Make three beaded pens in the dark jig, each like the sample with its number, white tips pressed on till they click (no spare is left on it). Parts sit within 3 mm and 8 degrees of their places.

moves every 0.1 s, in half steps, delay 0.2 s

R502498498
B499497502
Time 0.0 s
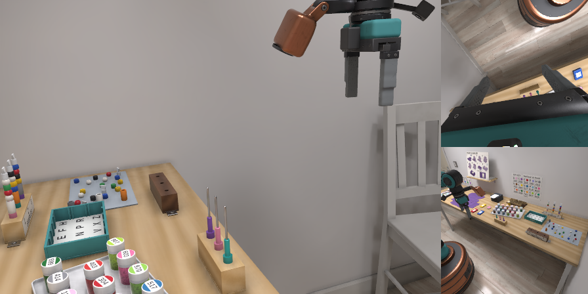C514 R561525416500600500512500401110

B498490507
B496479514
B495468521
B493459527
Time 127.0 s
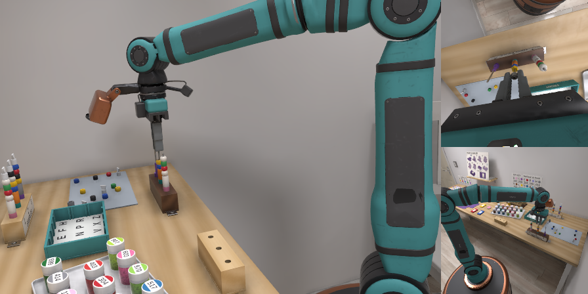C514 R455561485500600500533500406014

R503510499
R502510501
R502510501
R503508499
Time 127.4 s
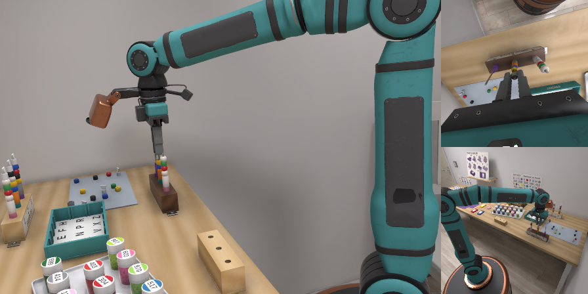C514 R455563485500600500533500406014

R503508499
R503508499
R502508501
hold
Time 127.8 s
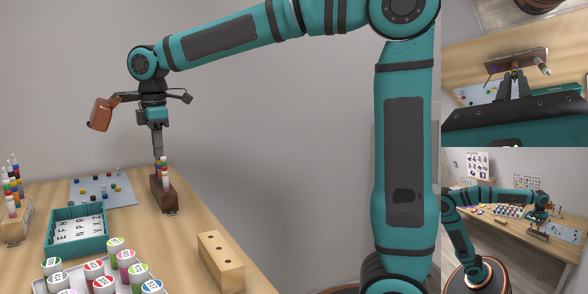C514 R455565484500600500533500406014

R504500501498500499513
hold
R503498499
hold
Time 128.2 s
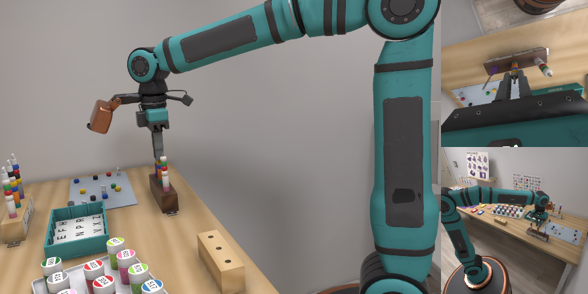C514 R455566485500600500533500406027

hold
hold
R502482501
R500462500
R489432500502502501500
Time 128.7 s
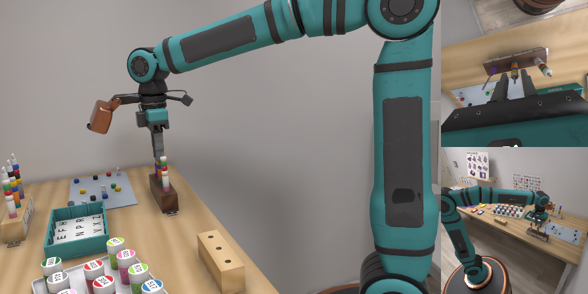C514 R455566484500600500533500406027

R474414502502504501500
R439418504500508500500
R410434506500512500500
R387462506500514500500
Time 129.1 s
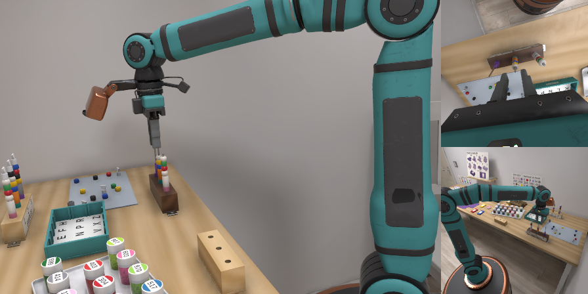C514 R452553485500600500531500405027

R379482506499516502500
R380508507499516502500
R386532505500516502500
R401564504500516500500
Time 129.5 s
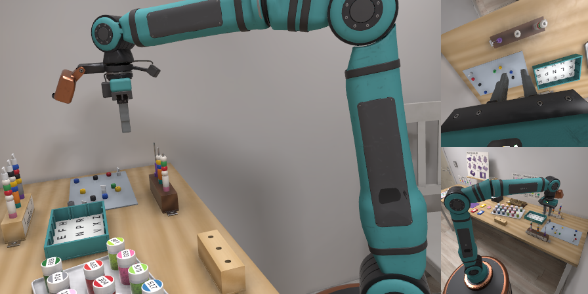C514 R430547486500600500522500402027

R422588504500516500500
R447608504500514500500
R467612502500512502500
R482604500500510502500
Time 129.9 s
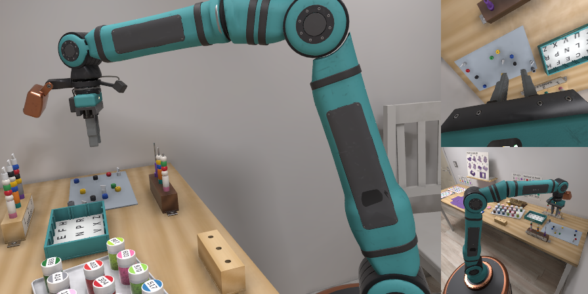C514 R412560487500600500511500401027

R492588499
R498564500
R500542500
R502520500
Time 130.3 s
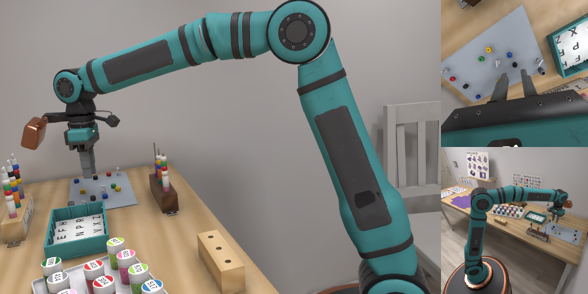C514 R408580487500600500506500400027

hold
hold
hold
R502506498
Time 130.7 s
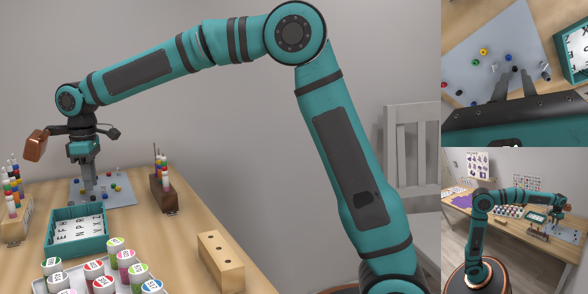C514 R408584487500600500506500400027

R502518498
R504530498
R504532500
R502528500
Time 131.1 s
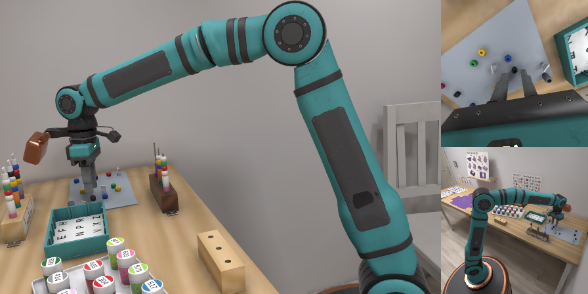C514 R408587487500600500506500400027

R502520500
hold
hold
hold
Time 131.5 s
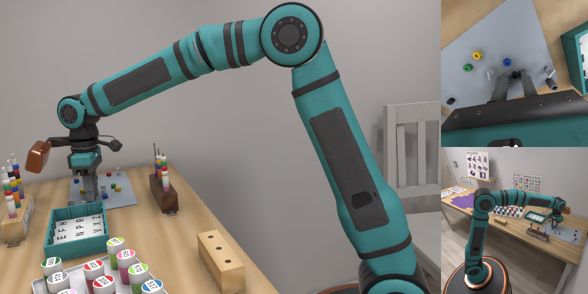C514 R408592487500600500506500400027

R502498500500502500473
hold
hold
hold
hold
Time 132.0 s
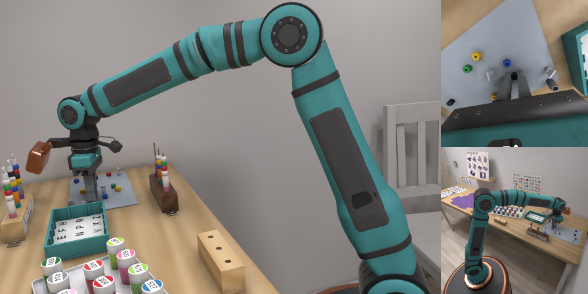C514 R408592487500600500505500400013

hold
R502482498
R502464498
R504436500
R508414500
R514394499
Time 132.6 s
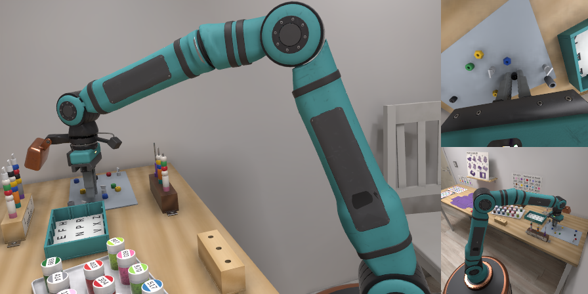C514 R408587487500600500505500400013

R520384499500498500500
R530384498500494500500
R544388498500488500500
R566406496500484500500
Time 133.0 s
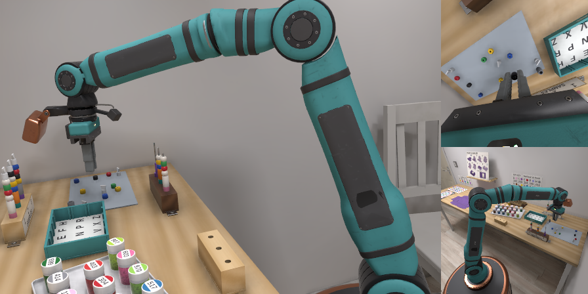C514 R411566487500600500507500400013

R587426496500480500500
R603458494500480500500
R612486493500478500500
R615508493500480500500
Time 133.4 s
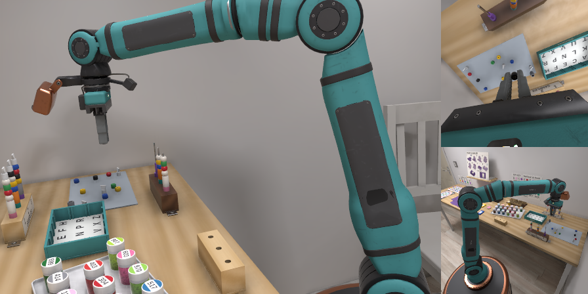C514 R426552486499600500519500402013

R612514493500482498500
R599514493501486498500
R583512495500490500500
R560508496500494500500
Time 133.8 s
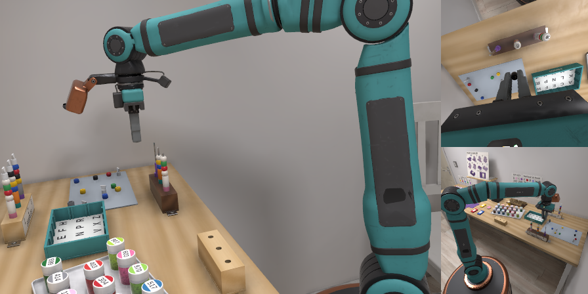C514 R447554485500600500531500405013

R541504497
R522502499
hold
R504498499
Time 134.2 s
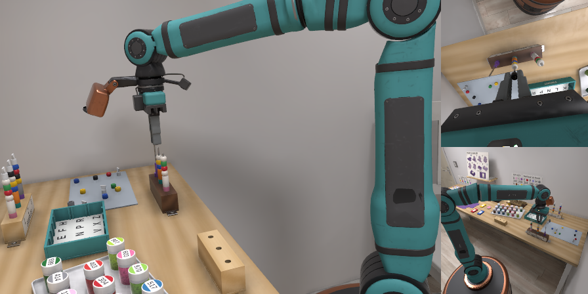C514 R455556484500600500533500406013

hold
hold
hold
hold
hold
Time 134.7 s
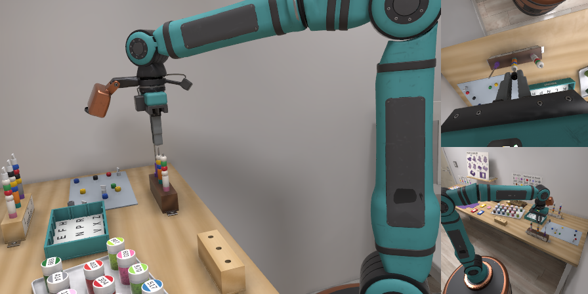C514 R455556484500600500533500406013

hold
R502498501
R502502501
R502504501
R502506501
R503508499
R503508499
R503508499
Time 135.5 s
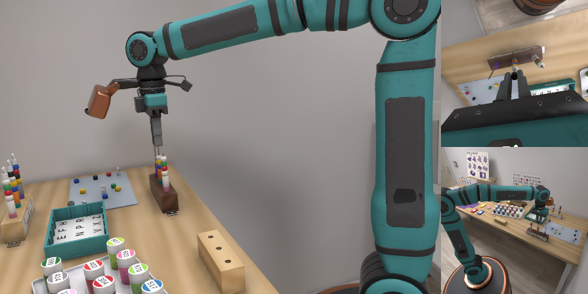C514 R455557484500600500533500406013

R502508501
R502508501
R502508501
R503508499
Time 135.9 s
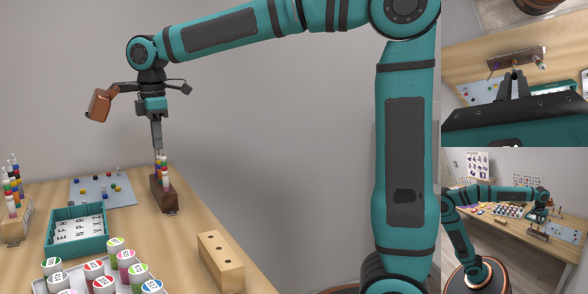C514 R455559484500600500533500406013

R503508499
R503508499
R502508501
R502506501
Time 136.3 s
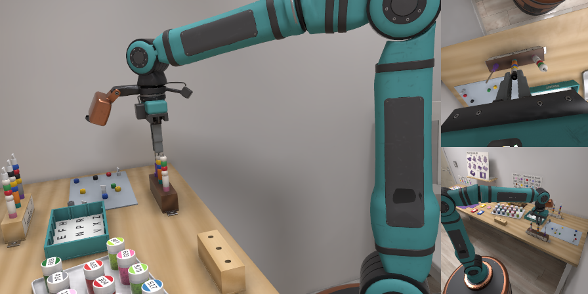C514 R455561484500600500533500406013

hold
R504498499500500500514
hold
R503498499
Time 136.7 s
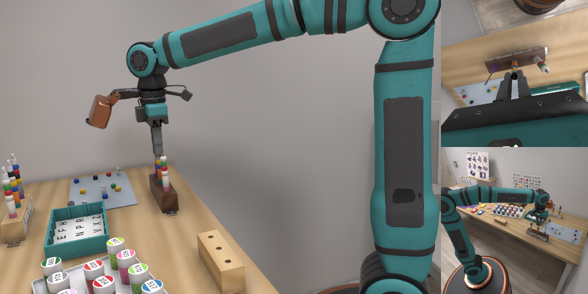C514 R455563484500600500533500406013

hold
hold
hold
R502482501
